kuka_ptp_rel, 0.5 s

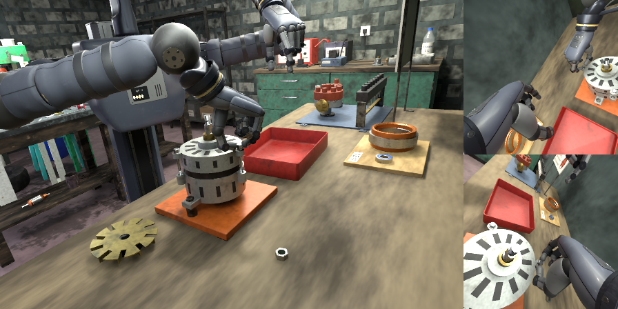R joints 88 25 -78 76 104 -69 -33, 588 -21 142, 1 -1 -100, 15 99 -1, 4, tips 18 33 107, 18 60 109, 7 45 63, -10 42 56, -22 42 51. L joints 98 50 -65 113 79 -91 46, 511 179 274, 0 0 -100, -97 25 0, 45, tips 15 -6 125, 15 -87 125, 6 -44 74, -10 -40 66, -21 -39 60. Torso joints 609. Camera 1002 -344 345, -75 55 -37, 62 78 -9

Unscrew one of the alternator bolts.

R: PTP_REL {A1 7.42, A2 2.88, A3 -10.67, A4 18.47, A5 -31.93, A6 2.74, A7 71.68}
R: GRIP(5.2)
R: SET_thumb({thumb_x 0.0, thumb_y 1.6, thumb_z -0.4})
R: SET_index({index_x 0.3, index_y 0.9, index_z 0.0})
R: SET_middle({middle_x 0.0, middle_y -1.7, middle_z 7.4})
R: SET_ring({ring_x 0.8, ring_y -2.4, ring_z 5.0})
R: SET_little({little_x 0.0, little_y -1.6, little_z 4.8})
